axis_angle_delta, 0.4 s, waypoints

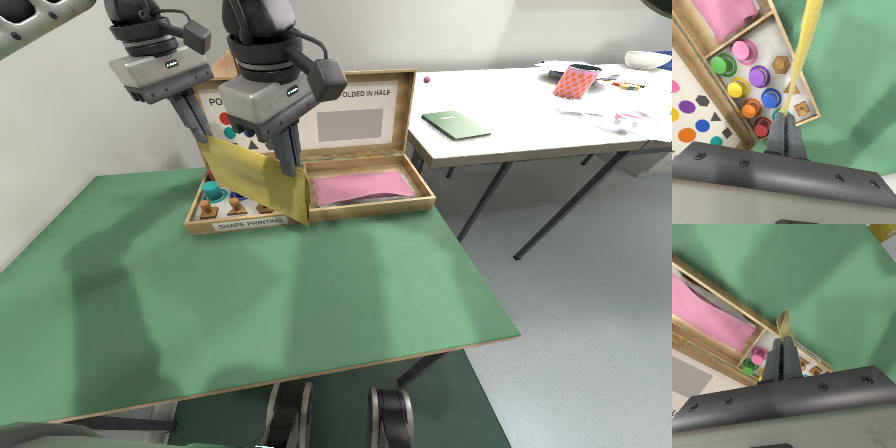R 403 92 203, 9 0 -100, -89 45 -8, 3. L 494 272 203, 5 -9 -99, -89 45 -8, 2. Base. Head 4 47. Camera 120 6 386, 68 5 -73, 7 -100 0

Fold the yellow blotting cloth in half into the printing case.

right position: 2.1 -2.7 0.0; rotation: -0.13 -0.43 0.90 4.8; gripper: 0.0
left position: 0.8 -2.0 0.0; rotation: -0.11 -0.41 0.91 4.7; gripper: 0.0
base: 0.0 0.0 0.0
